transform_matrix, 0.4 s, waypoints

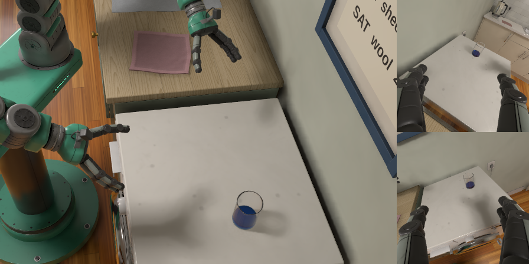R 576 -191 1101, 75 42 -51, 36 -91 -21, 126, tips 0 -75 146, 12 74 147, -12 74 147. L 650 237 1081, 70 -50 -52, -46 -86 21, 126, tips 0 75 145, 12 -74 147, -12 -74 147. Camera 919 -724 2031, -18 59 -79, 91 40 9
right matrix: 0.548 0.364 0.754 0.576 0.028 -0.908 0.418 -0.191 0.836 -0.208 -0.507 1.101; gripper: 0.126; thumb: 0.000 -0.075 0.146; index: 0.012 0.074 0.147; middle: -0.012 0.074 0.147
left matrix: 0.551 -0.459 0.697 0.650 -0.087 -0.862 -0.499 0.237 0.830 0.214 -0.515 1.081; gripper: 0.126; thumb: 0.000 0.075 0.145; index: 0.012 -0.074 0.147; middle: -0.012 -0.074 0.147

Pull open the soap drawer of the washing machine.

right matrix: 0.547 0.365 0.754 0.576 0.028 -0.907 0.419 -0.191 0.837 -0.208 -0.506 1.101
left matrix: 0.557 -0.157 0.815 0.685 0.150 -0.947 -0.284 0.137 0.817 0.280 -0.504 1.051
